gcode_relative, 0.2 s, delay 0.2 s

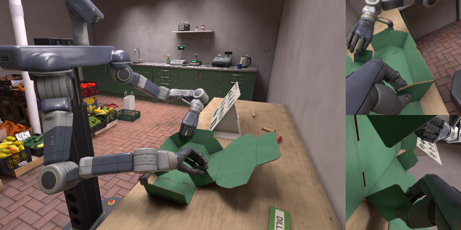R 596 -125 78, 83 20 -53, -17 98 10, 0, tips 15 42 124, 20 54 126, 5 54 126, -12 47 121, -28 49 110. L 452 133 70, -24 -13 -96, -2 99 -12, 0, tips 16 -40 123, 20 -53 124, 6 -52 125, -12 -51 122, -28 -52 109. Base. Camera 672 -700 503, -29 89 -34, 95 31 1

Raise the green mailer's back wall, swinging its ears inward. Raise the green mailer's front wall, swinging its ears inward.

T1 G91 G1 X-0.3 Y-0.4 Z0.1 A0.0 B-0.5 C0.0 S0.0
T2 G91 G1 X0.7 Y-0.2 Z-0.1 A-0.1 B0.4 C0.0 S0.0
